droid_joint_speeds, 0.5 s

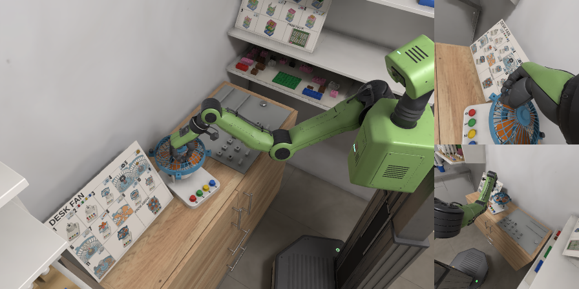R joints 51 -12 75 -91 -13, 683 -28 1062, -1 0 -100, 94 33 -1, 6, tips 16 36 124, 24 56 125, 6 57 125, -11 43 56. Torso joints 756. Base. Camera 444 761 2041, 10 -66 -74, -99 -16 1

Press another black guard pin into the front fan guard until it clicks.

[-0.01, 0.00, -0.33, 0.35, -0.01, 1.00, 0.000, 0.000, 0.000, 0.000, 0.000, 0.000, 0.000, 0.000, 0.000, 0.000, 0.000, 0.000, 0.000, 0.000, 0.000, 0.000]
